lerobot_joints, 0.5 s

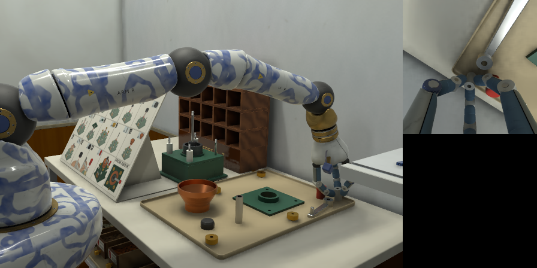R joints 11 72 -5 35 5 52 -108, 780 -157 854, 33 -8 -94, -7 99 -11, 12, tips 0 -15 146, 12 9 146, -11 6 145. Torso joints 526. Base. Camera -52 -717 1219, 57 79 -23, 81 -59 1
{"j1.pos": 10.8, "j2.pos": 72.4, "j3.pos": -4.5, "j4.pos": 35.3, "j5.pos": 4.6, "j6.pos": 52.4, "j7.pos": -108.5, "grip.pos": 9, "thumb_x.pos": 0.0, "thumb_y.pos": -14.5, "thumb_z.pos": 145.7, "index_x.pos": 12.3, "index_y.pos": 8.5, "index_z.pos": 145.5, "middle_x.pos": -10.9, "middle_y.pos": 6.3, "middle_z.pos": 144.9, "t1.pos": 526.3, "forward.pos": 0.0, "left.pos": 0.0, "turn_left.pos": 0.0}

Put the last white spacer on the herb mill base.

{"j1.pos": 10.9, "j2.pos": 69.8, "j3.pos": -4.4, "j4.pos": 34.9, "j5.pos": 4.3, "j6.pos": 55.3, "j7.pos": -108.5, "grip.pos": 0, "thumb_x.pos": 0.0, "thumb_y.pos": -1.2, "thumb_z.pos": 138.9, "index_x.pos": -3.0, "index_y.pos": -1.7, "index_z.pos": 135.4, "middle_x.pos": 3.1, "middle_y.pos": -1.7, "middle_z.pos": 136.9, "t1.pos": 526.3, "forward.pos": 0.0, "left.pos": 0.2, "turn_left.pos": 0.0}
